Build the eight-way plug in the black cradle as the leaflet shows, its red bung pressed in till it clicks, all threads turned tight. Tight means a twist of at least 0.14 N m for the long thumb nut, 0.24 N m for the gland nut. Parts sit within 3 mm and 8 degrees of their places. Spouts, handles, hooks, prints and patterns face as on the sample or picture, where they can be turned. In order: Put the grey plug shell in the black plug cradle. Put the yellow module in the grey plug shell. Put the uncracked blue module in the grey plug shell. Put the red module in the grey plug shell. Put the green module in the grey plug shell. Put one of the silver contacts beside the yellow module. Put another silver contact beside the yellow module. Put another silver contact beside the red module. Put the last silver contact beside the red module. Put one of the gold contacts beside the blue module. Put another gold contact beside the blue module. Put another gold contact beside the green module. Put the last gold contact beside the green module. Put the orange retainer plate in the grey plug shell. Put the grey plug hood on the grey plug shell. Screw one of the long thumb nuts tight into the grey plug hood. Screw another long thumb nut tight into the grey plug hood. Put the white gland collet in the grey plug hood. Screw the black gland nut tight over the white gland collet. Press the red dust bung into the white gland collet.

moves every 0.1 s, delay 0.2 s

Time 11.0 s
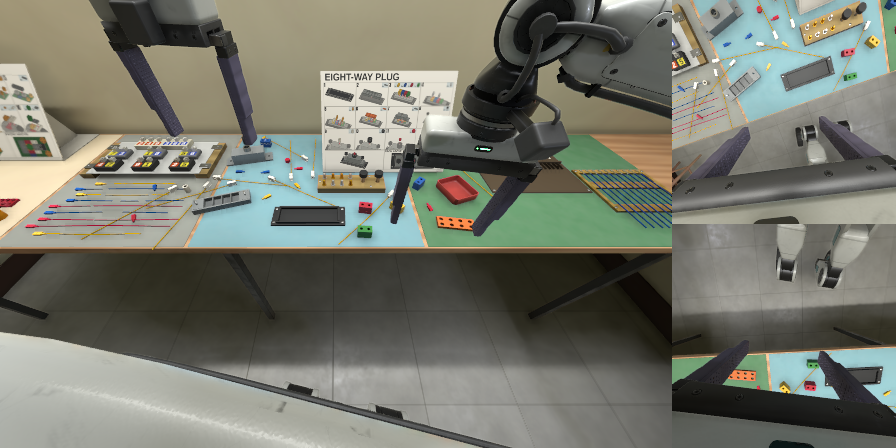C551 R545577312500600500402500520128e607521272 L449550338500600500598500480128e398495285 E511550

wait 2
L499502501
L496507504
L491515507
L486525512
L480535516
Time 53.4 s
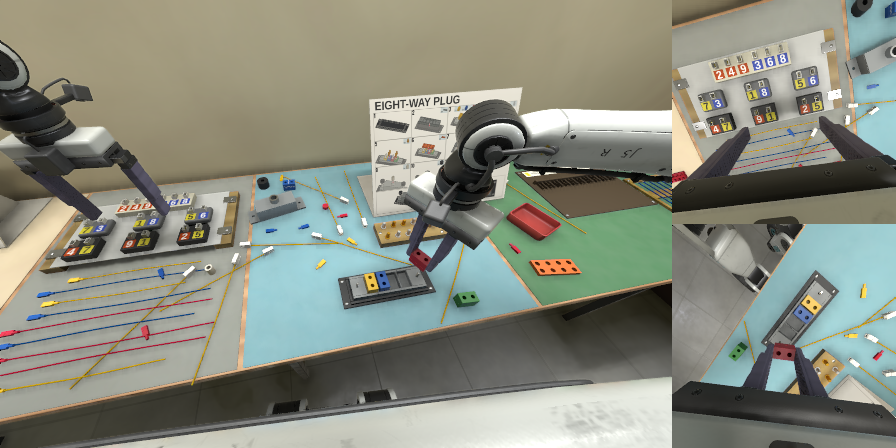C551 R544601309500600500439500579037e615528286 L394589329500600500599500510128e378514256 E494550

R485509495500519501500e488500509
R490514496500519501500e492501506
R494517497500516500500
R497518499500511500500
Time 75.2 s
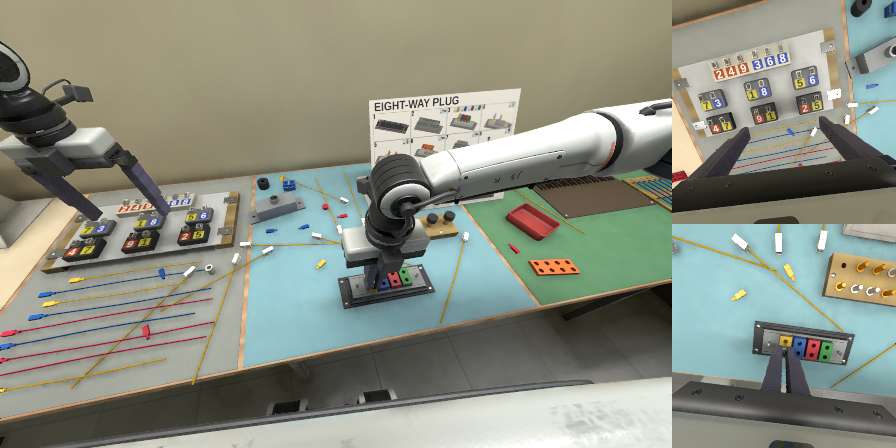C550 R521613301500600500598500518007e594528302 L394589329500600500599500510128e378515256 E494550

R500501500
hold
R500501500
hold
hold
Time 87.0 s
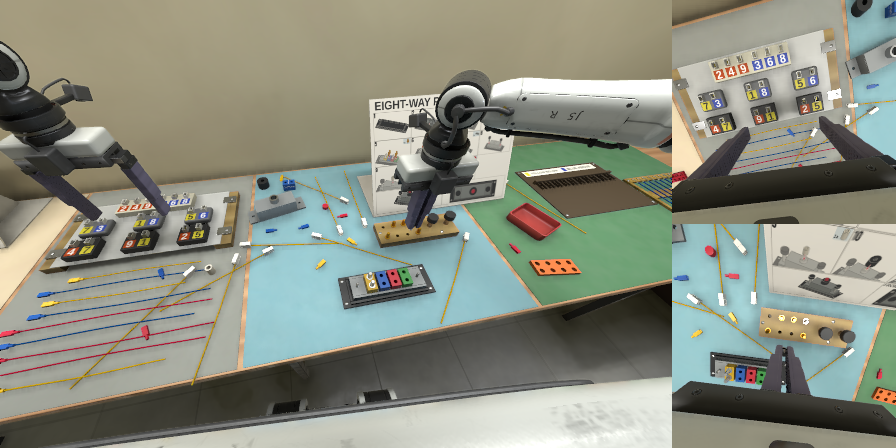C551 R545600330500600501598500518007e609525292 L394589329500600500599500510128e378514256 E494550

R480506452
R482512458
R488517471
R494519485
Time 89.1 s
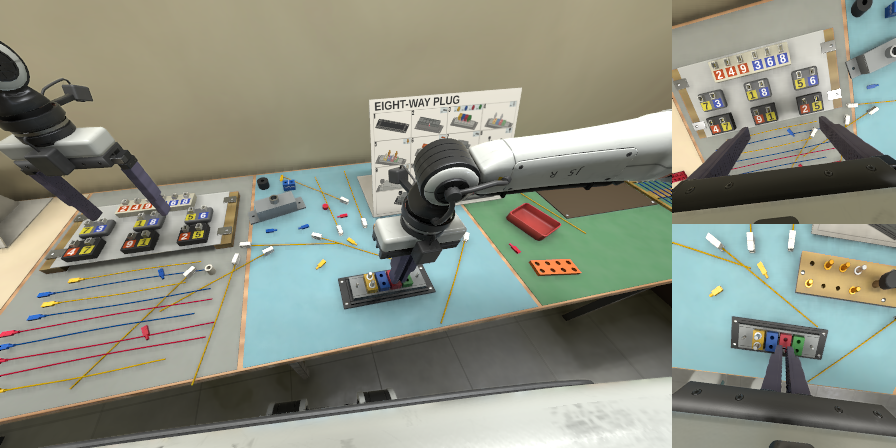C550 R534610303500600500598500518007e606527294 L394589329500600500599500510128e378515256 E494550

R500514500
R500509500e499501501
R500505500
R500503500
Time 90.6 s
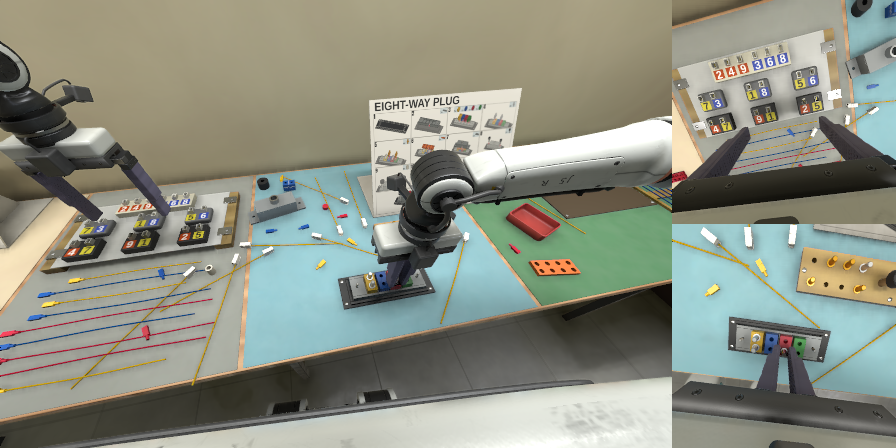C551 R534613303500600500598500518015e606528294 L394589329500600500599500510128e378515256 E494550

R501490501
R501481502
R504475510
R510475523
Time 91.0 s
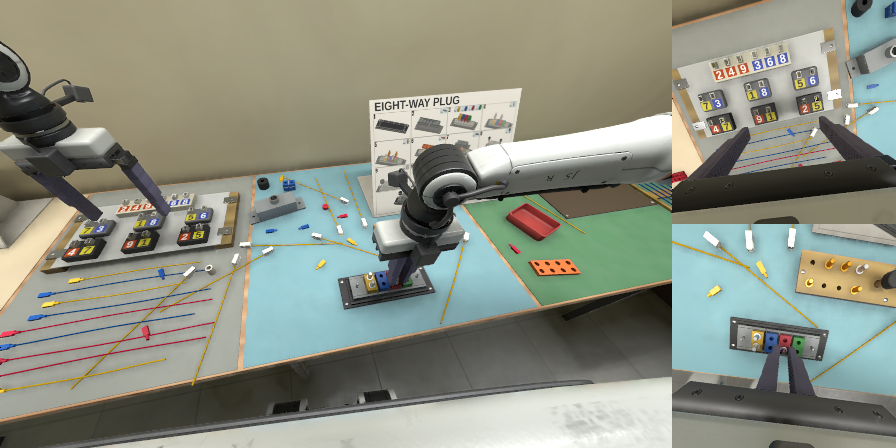C551 R534610303500600500598500518015e606527294 L394589329500600500599500510128e378515256 E494550

R516482535
R520494544
R522502550
R523505551e498503502
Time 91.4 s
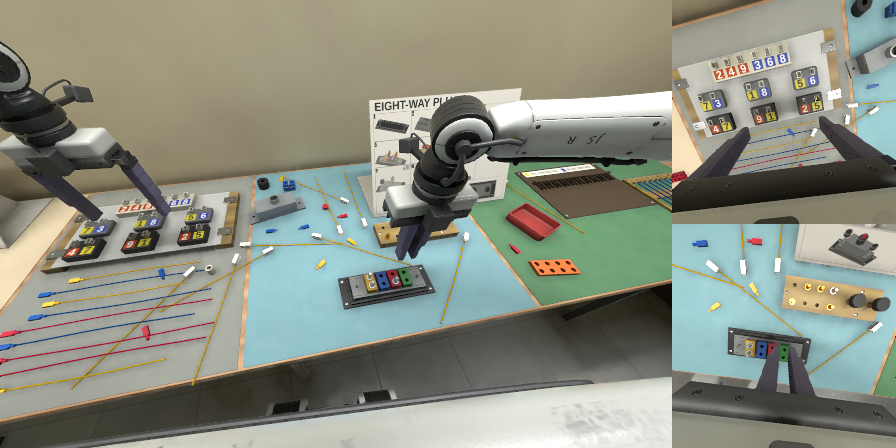C550 R539601315500600500598500518015e609524291 L394589329500600500599500510128e378515256 E494550

R523507550e495502504
R522509549
R518516541
R513526530
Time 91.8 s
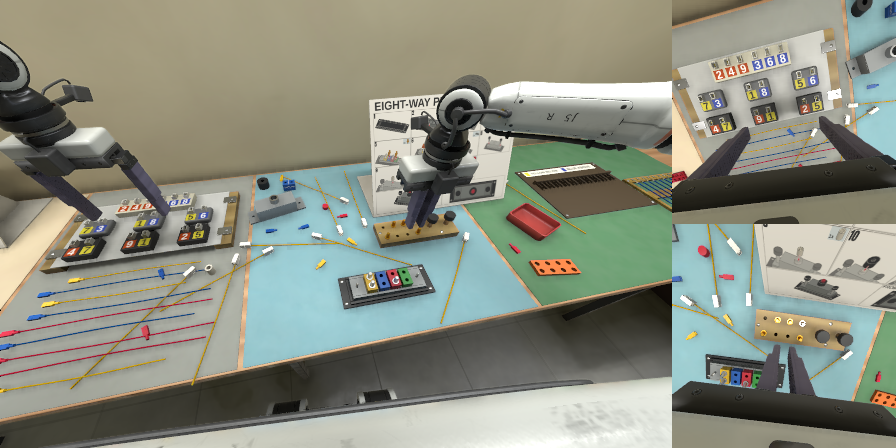C550 R549603337500600499598500518015e609525292 L394589329500600500599500510128e378515256 E494550

R507529517
R503524507
R500516502
R500508500
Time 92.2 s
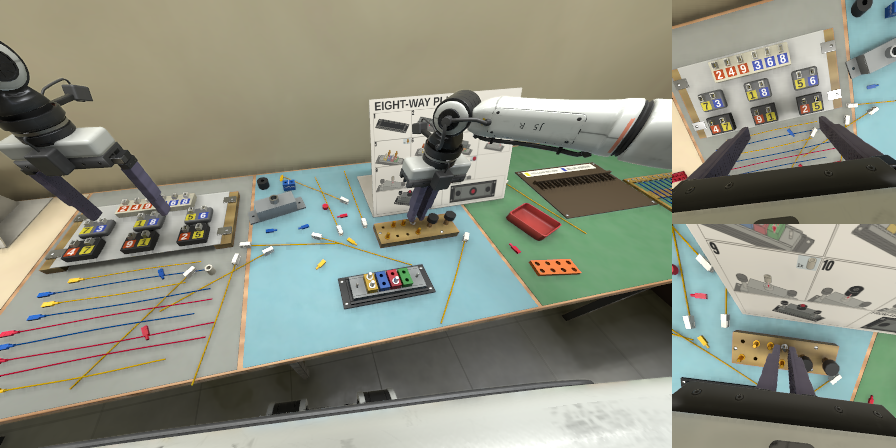C551 R554613348500600499598500518015e605530295 L394589329500600500599500510128e378514256 E494550

R500503499
R500501500
hold
hold
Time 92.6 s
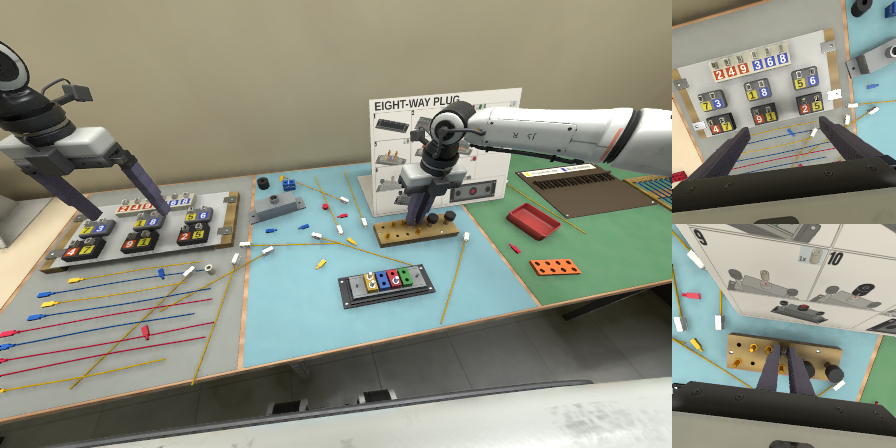C550 R554616348500600500598500518015e605532295 L394589329500600500599500510128e378515256 E494550

hold
R500500500500500500485
hold
hold
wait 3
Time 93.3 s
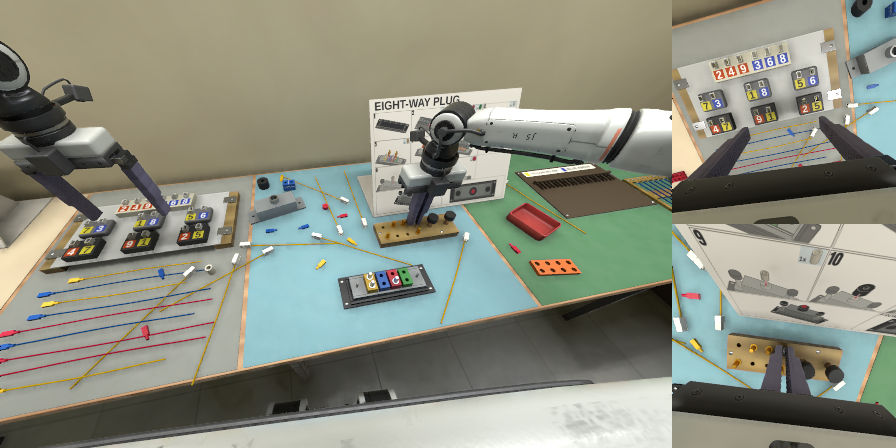C551 R554616348500600500598500518007e605532295 L394589329500600500599500510128e378515256 E494550

R500499500
R500497500
R500491500
R500482499
R498472497
R496466493
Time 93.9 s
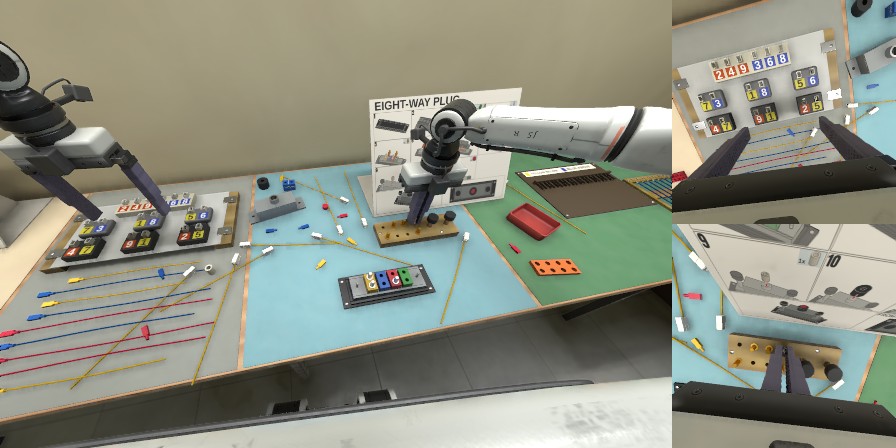C551 R554615348500600500598500518007e605532295 L394589329500600500599500510128e378515256 E494550

R491468483
R484475468e506485493
R478483458e506487493
R475491453e503491496
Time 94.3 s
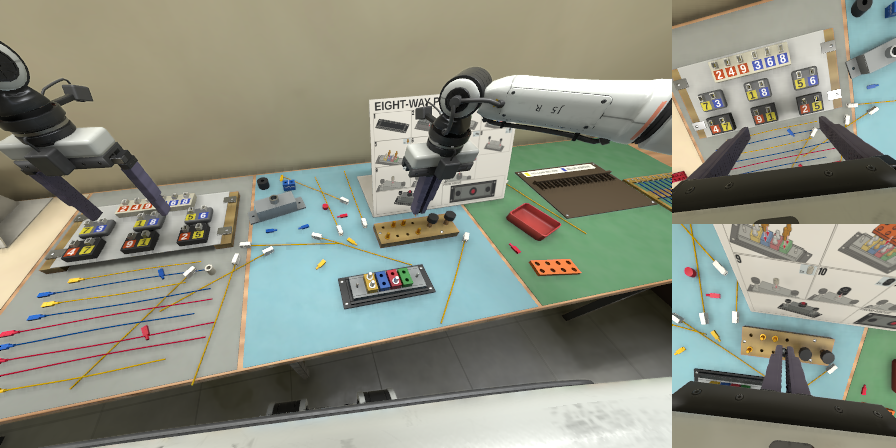C551 R552602344500600500598500518007e607526293 L394589329500600500599500510128e378515256 E494550

R474495451
R474497451
R476504455
R481516463
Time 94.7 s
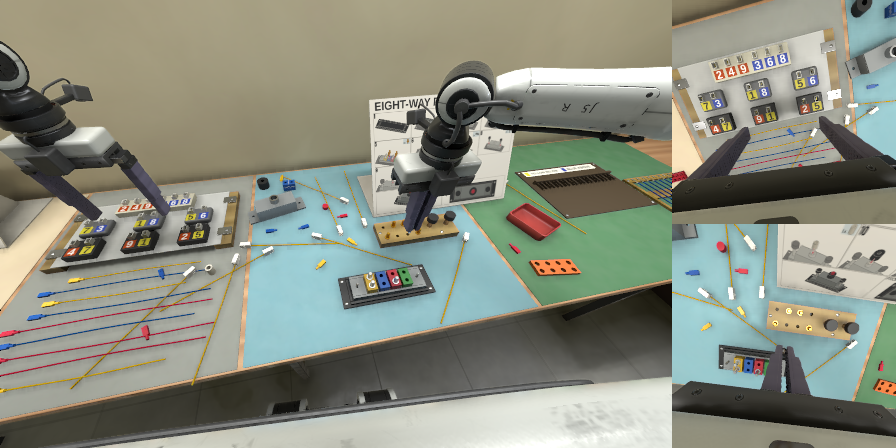C551 R542596324501600501598499518007e608522291 L394589329500600500599500510128e378515256 E494550

R487523475
R494523489
R498519497
R499512499
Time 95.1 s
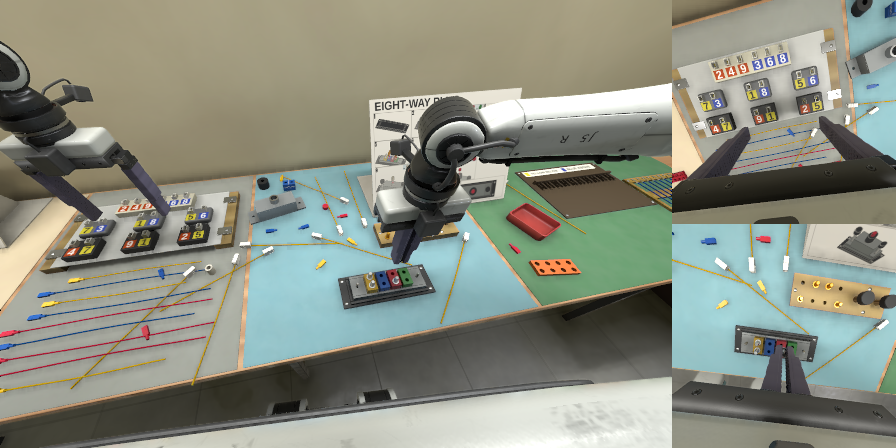C550 R533602309501600500598499518007e606523293 L394589329500600500599500510128e378515256 E494550

R499505500
R500502500
hold
hold
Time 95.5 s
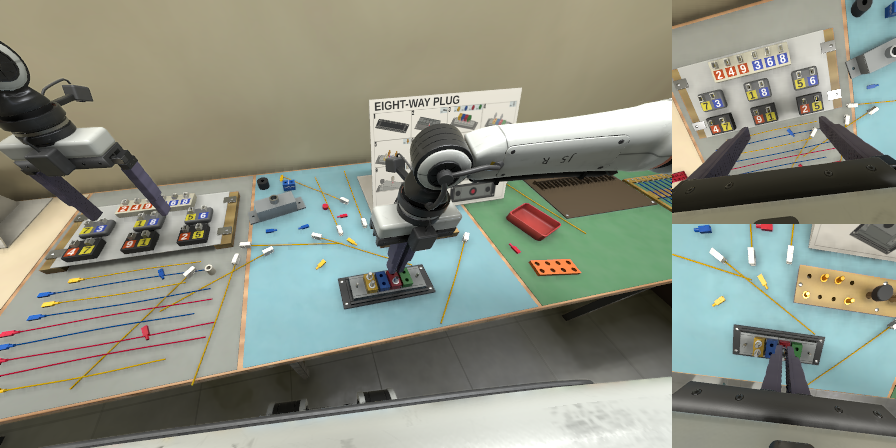C551 R533607308500600500598500518007e605526294 L394589329500600500599500510128e378515256 E494550

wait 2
R500500501
hold
R500501500
R500503500
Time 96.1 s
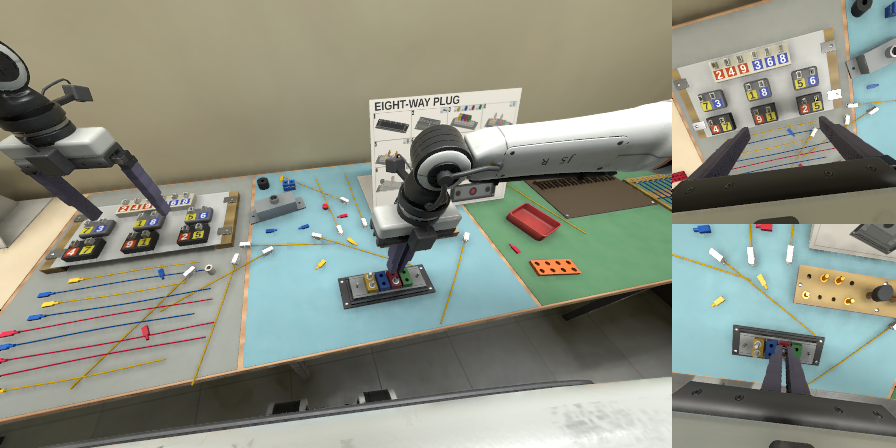C551 R533608308500600500598500518007e605526294 L394589329500600500599500510128e378515256 E494550

R500506500
R500509500e499501501
R500513500e500502501
R500516500
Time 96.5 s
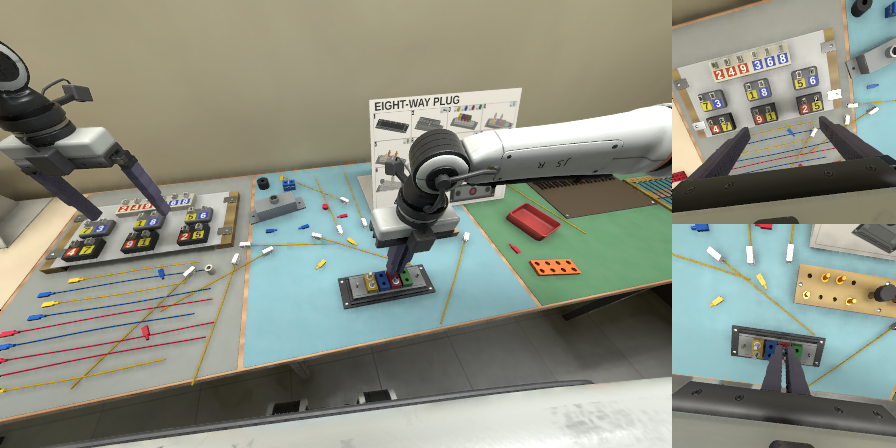C551 R533610308500600500598500518007e605527295 L394589329500600500599500510128e378515256 E494550

R500516500
R500513500
R501509500
R501505500
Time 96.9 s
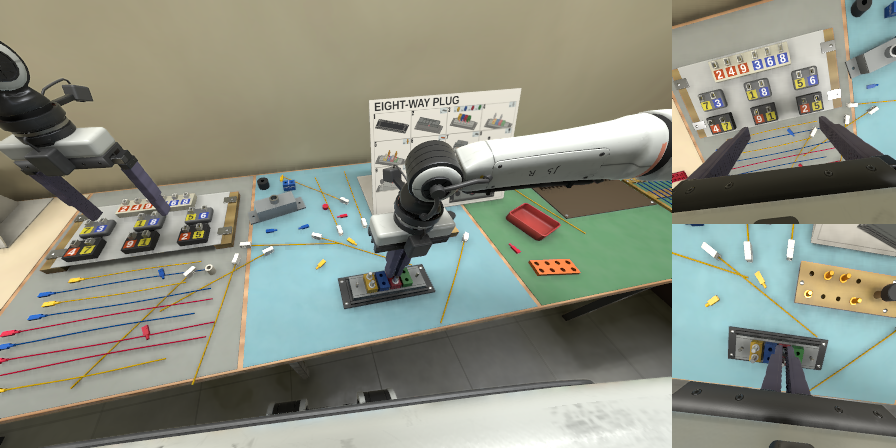C550 R533613308501600500598499518007e604528296 L394589329500600500599500510128e378515256 E494550

R501503500
R501501500
hold
hold
R500501500500500500510
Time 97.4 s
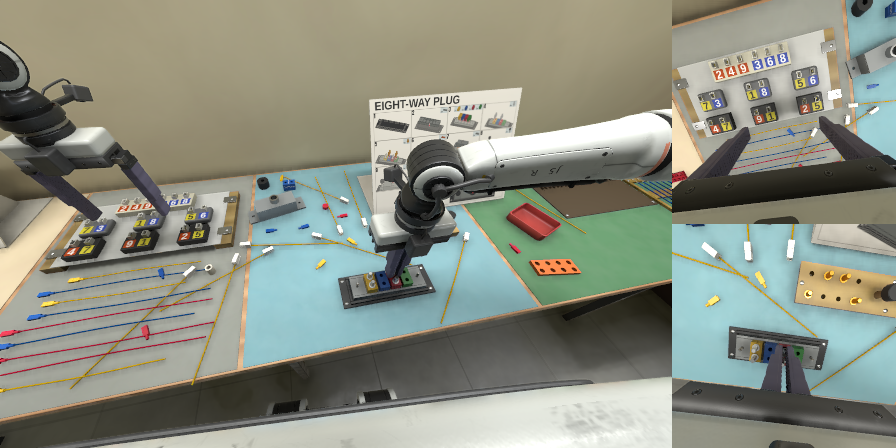C550 R533612308500600500598500518007e605527295 L394589329500600500599500510128e378515256 E494550

R500501500500500500508
hold
hold
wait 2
R500499500
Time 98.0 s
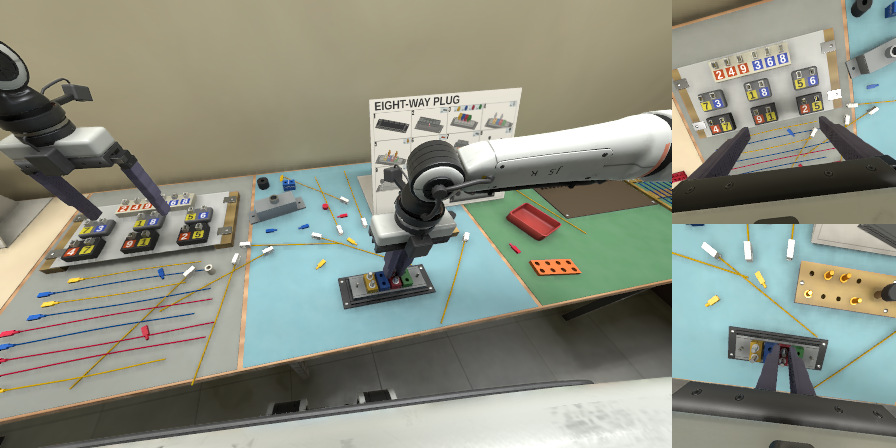C551 R533613308500600500598500518015e605528295 L394589329500600500599500510128e378514256 E494550

R500497500
R500489501
R501477503
R501473514
R502478530
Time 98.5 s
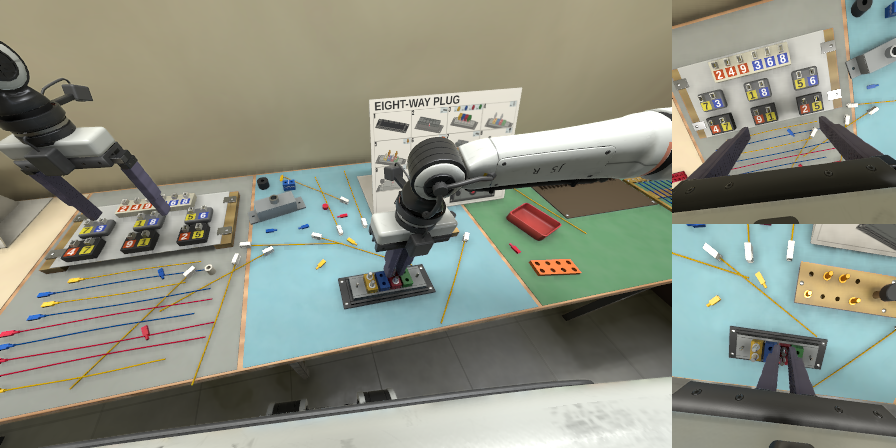C551 R533611308500600500598500518015e605527295 L394589329500600500599500510128e378514256 E494550

R502490542
R503502549e488501508
R503515546
R503527536
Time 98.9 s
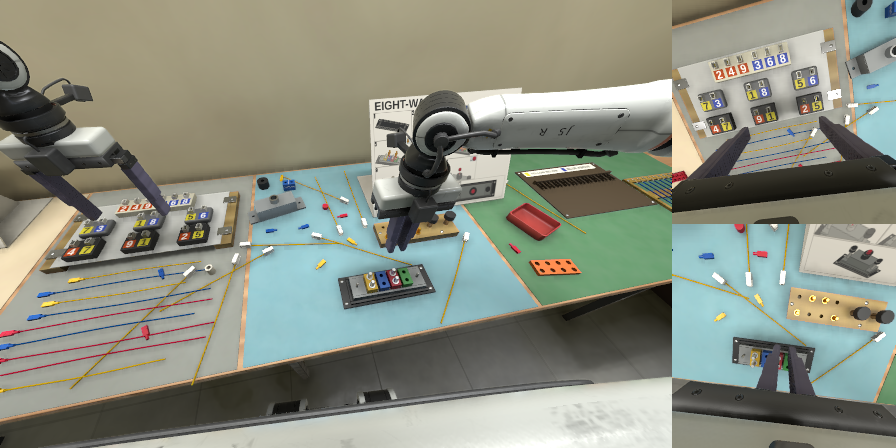C550 R534602320500600500598500518015e604524295 L394589329500600500599500510128e378515256 E494550

R502531522
R501527509
R500518502
R500510500
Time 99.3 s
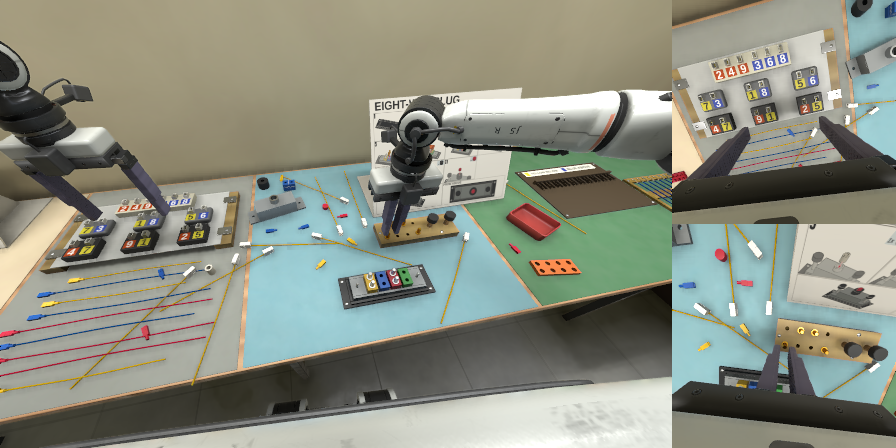C551 R535611335500600499598500518015e598529299 L394589329500600500599500510128e378514256 E494550

R500504500
hold
hold
R500500500500500500485
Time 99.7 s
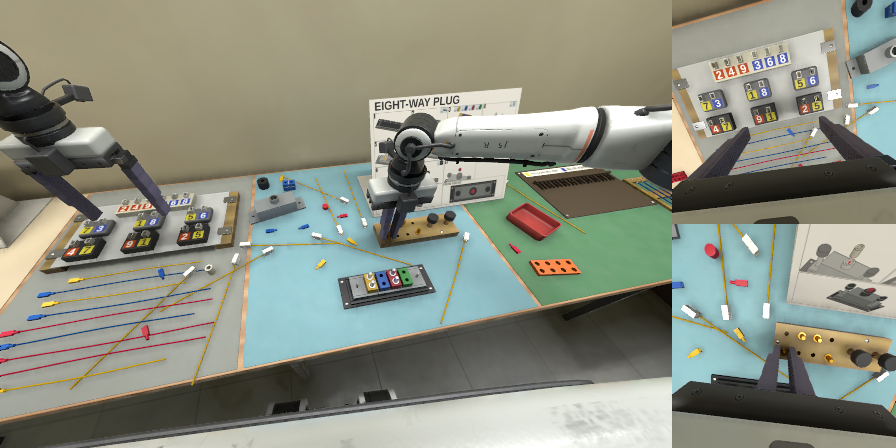C551 R535616336500600500598500518015e598531299 L394589329500600500599500510128e378515256 E494550

hold
hold
hold
hold
hold
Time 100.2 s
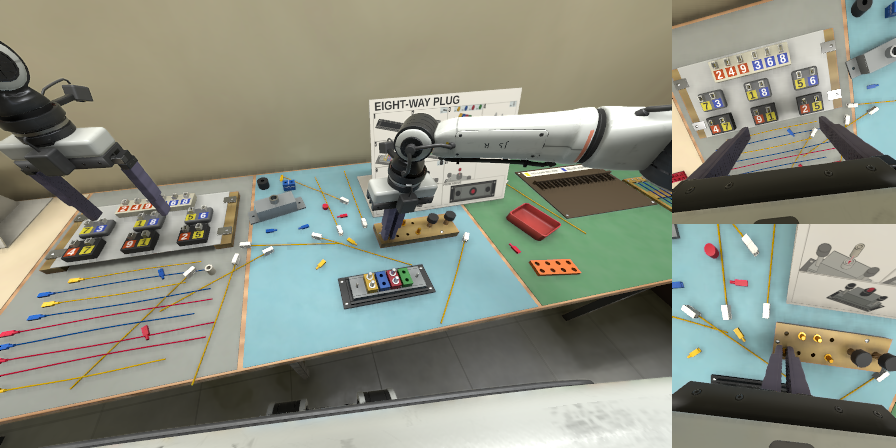C551 R535616336500600500598500518007e598531299 L394589329500600500599500510128e378515256 E494550

hold
R500499500
R500496500
R500488499
R499480497
R498472488
R495468478
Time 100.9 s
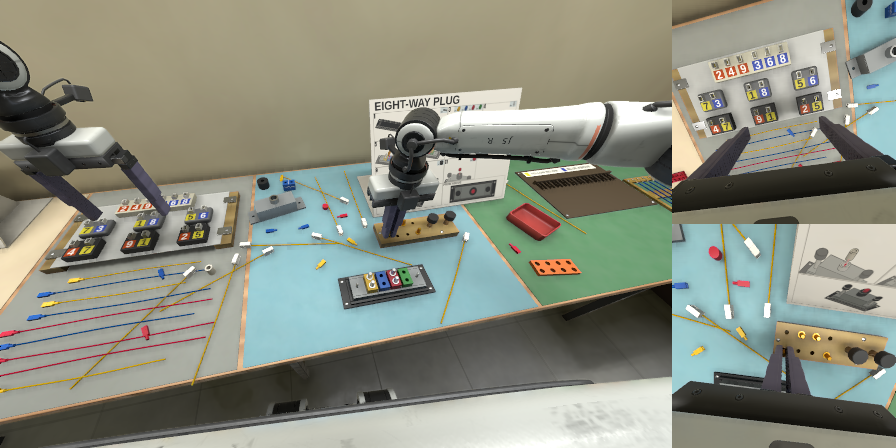C551 R535613335500600500598500518007e598530299 L394589329500600500599500510128e378515256 E494550

R492472465e505482494
R490479455
R489487450
R489494451
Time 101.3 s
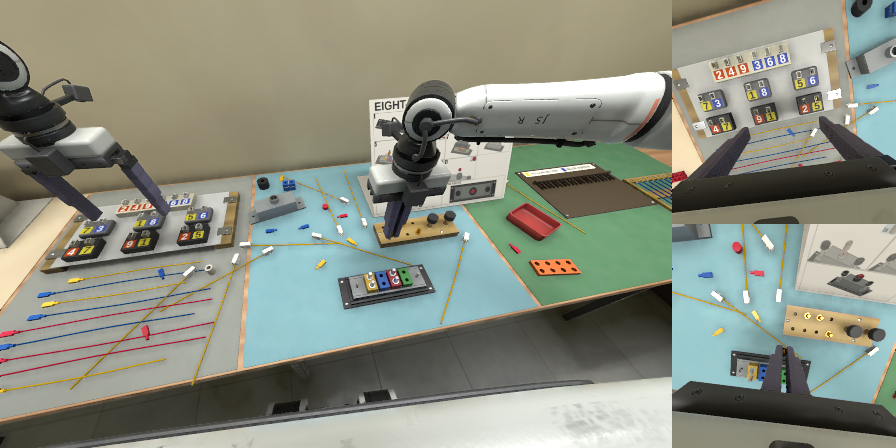C551 R532601324500600501598500518007e601524297 L394589329500600500599500510128e378515256 E494550

R491507460
R493517471
R496521484
R499518494
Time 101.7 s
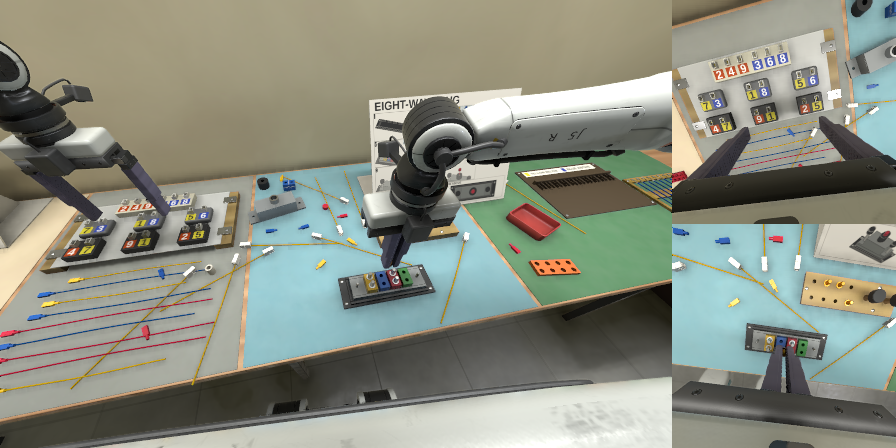C550 R528601305500600501598500518007e602521296 L394589329500600500599500510128e378515256 E494550

R500512499
R500507500
hold
R500501501
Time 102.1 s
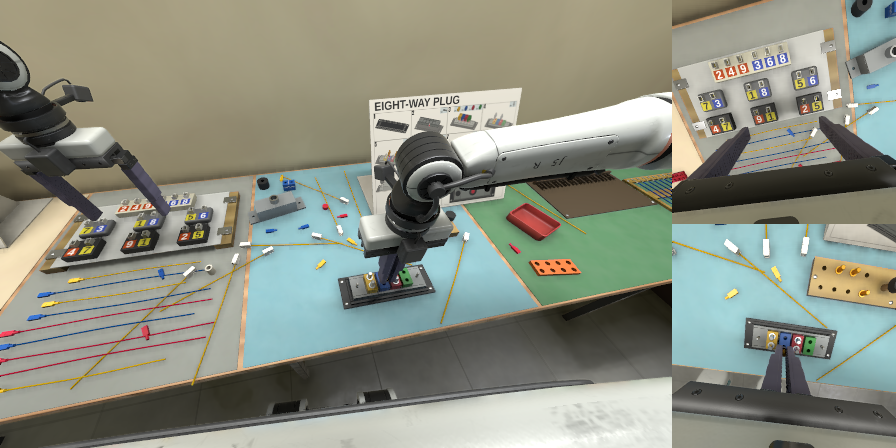C551 R527607302500600500598500518007e601525297 L394589329500600500599500510128e378515256 E494550

hold
R500500500
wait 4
R500501500
R500503500
R500505500
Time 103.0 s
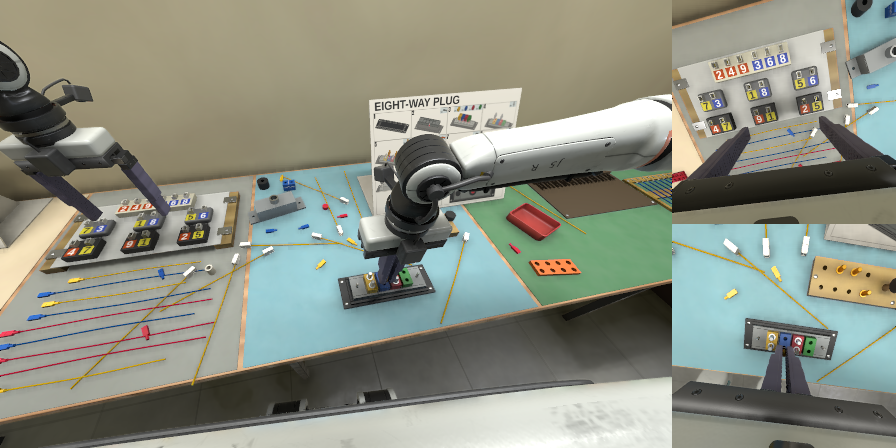C551 R527608302500600500598500518007e601525297 L394589329500600500599500510128e378515256 E494550

R500508500e498500501
R500511500
R500514500
R500517500
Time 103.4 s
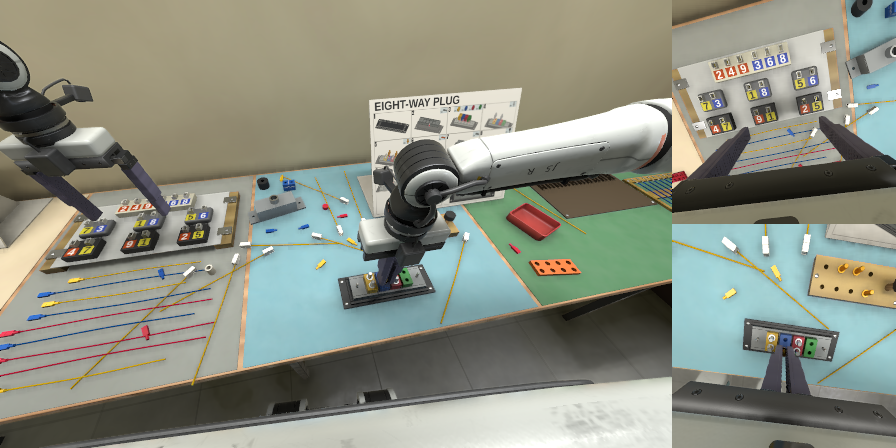C551 R527610302500600500598500518007e600525297 L394589329500600500599500510128e378515256 E494550

R500514500
hold
R500507500
R500503500
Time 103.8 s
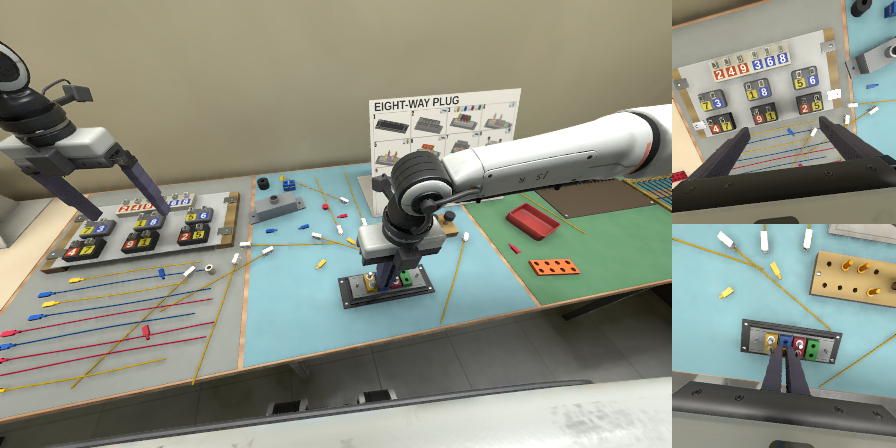C550 R527613302500600501598500518007e600527298 L394589329500600500599500510128e378515256 E494550

R500502500
R500501500
hold
hold
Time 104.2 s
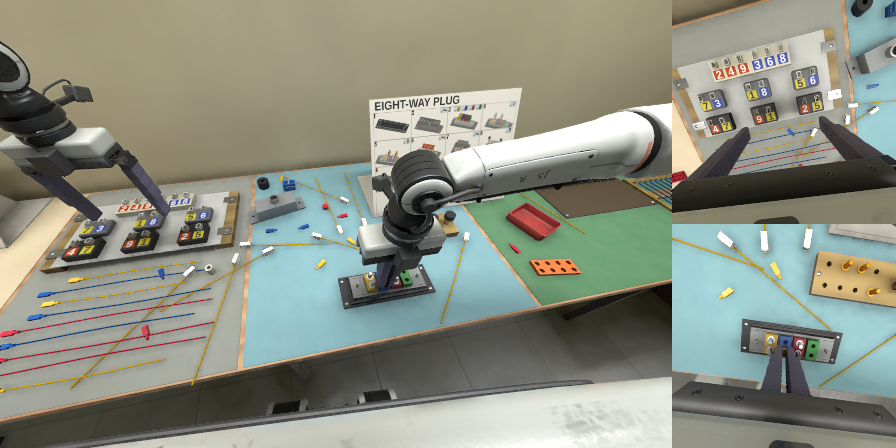C550 R527612302500600500598500518007e600527298 L394589329500600500599500510128e378515256 E494550

R500501500500500500510
R500501500500500500508
hold
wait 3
R500499500
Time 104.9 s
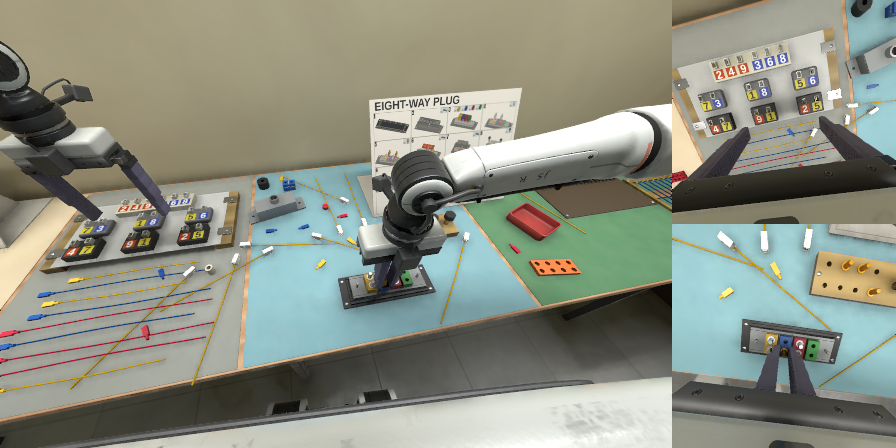C550 R527613302500600500598500518017e600527298 L394589329500600500599500510128e378515256 E494550

R500498500
R500491501
R501482501
R502474507
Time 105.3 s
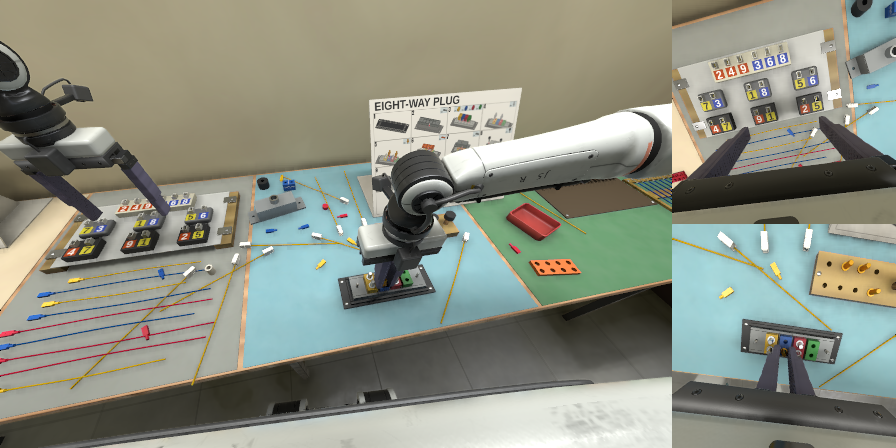C551 R527612302500600500598500518015e600527298 L394589329500600500599500510128e378515256 E494550

R505471518
R509476531
R513489542
R515501550e501502500
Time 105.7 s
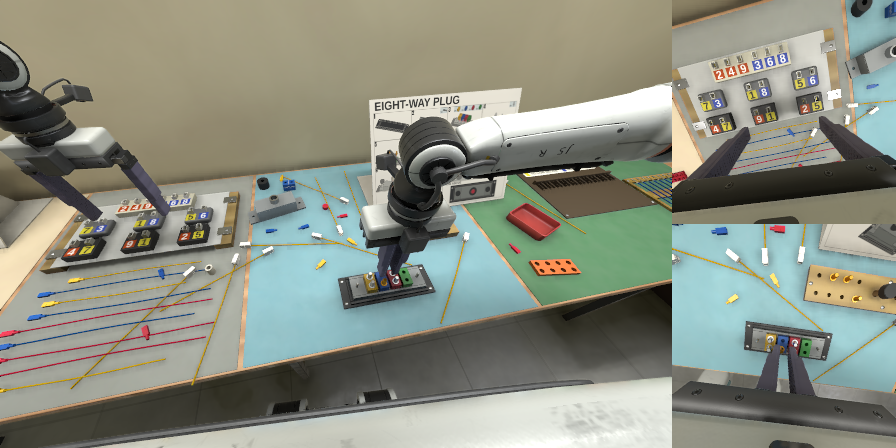C550 R528602306500600500598500518015e602522296 L394589329500600500599500510128e378515256 E494550

R516507553
R515511552
R515516549
R512522540
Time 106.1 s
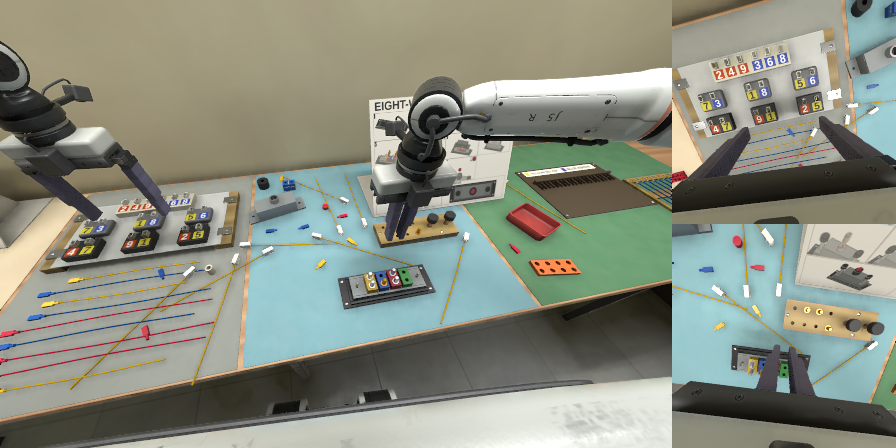C551 R534600326500600499598500518015e602523296 L394589329500600500599500510128e378515256 E494550

R508528527
R504528515
R501522506
R500514502
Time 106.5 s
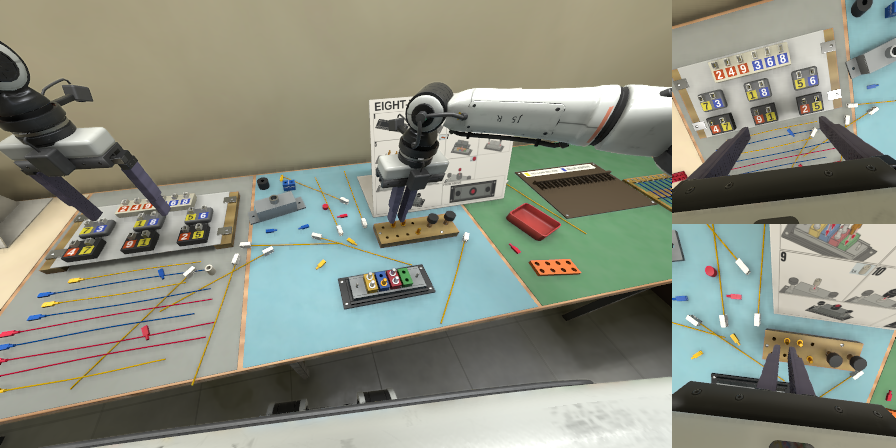C551 R540609343500600499598500518015e598529299 L394589329500600500599500510128e378515256 E494550

R500508500
hold
hold
hold
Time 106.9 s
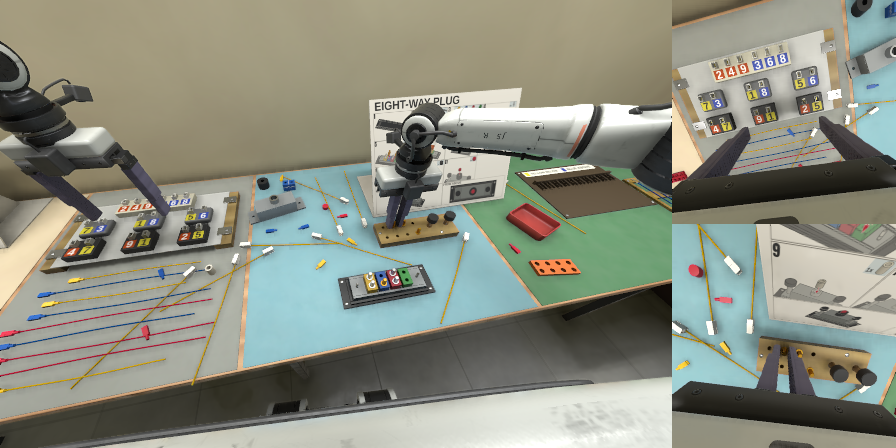C551 R540616345500600500598500518015e597532300 L394589329500600500599500510128e378515256 E494550

R500500501500500500485
hold
hold
hold
